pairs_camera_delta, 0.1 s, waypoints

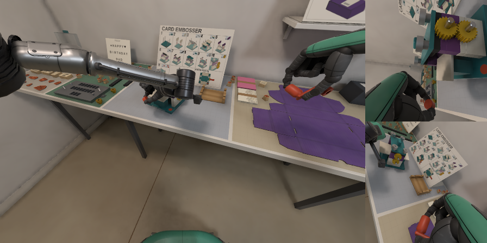R 288 -81 305, 0 69 72, -33 -68 65, 24, tips 15 21 124, 15 74 125, 6 45 63, -10 43 56, -22 42 51. L -143 -92 481, -72 45 53, 18 86 -48, 5, tips 16 -33 124, 16 -61 125, 7 -45 63, -10 -43 56, -22 -42 51. Base. Head 0 32. Camera 389, 0 -69 -72

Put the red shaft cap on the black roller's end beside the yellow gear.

R: position x=+5 y=-1 z=+4 rotation rx=-0.1 ry=-1.2 rz=-1.1 grip=-16 thumb thumb_x=+0 thumb_y=+8 thumb_z=-1 index index_x=+1 index_y=-9 index_z=-1 middle middle_x=+0 middle_y=+0 middle_z=+0 ring ring_x=+0 ring_y=-1 ring_z=+0 little little_x=+1 little_y=-1 little_z=+0 | L: position x=+15 y=+3 z=-2 rotation rx=-2.5 ry=+0.4 rz=+5.0 grip=-5 thumb thumb_x=+2 thumb_y=-16 thumb_z=-5 index index_x=+3 index_y=+15 index_z=-5 middle middle_x=+0 middle_y=+0 middle_z=+0 ring ring_x=+0 ring_y=+0 ring_z=+0 little little_x=+0 little_y=+0 little_z=+0 | base forward=+0 left=+0 turn_left=+0.0 | head pan=+0.1 tilt=+0.0
